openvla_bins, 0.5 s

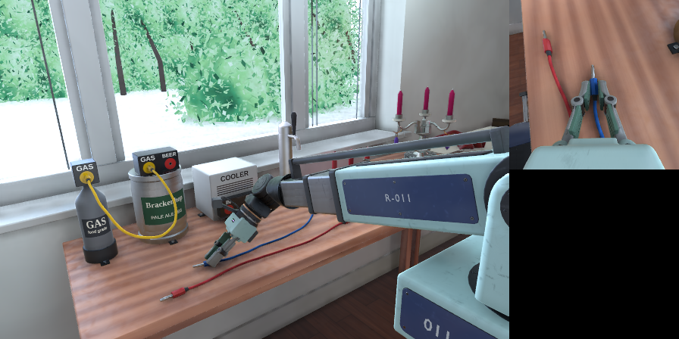R -109 229 891, -65 76 -2, -32 -25 91, 14. Base. Camera 1269, -5 -96 -29

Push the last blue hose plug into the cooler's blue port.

138 97 136 129 152 135 0 128 128 128
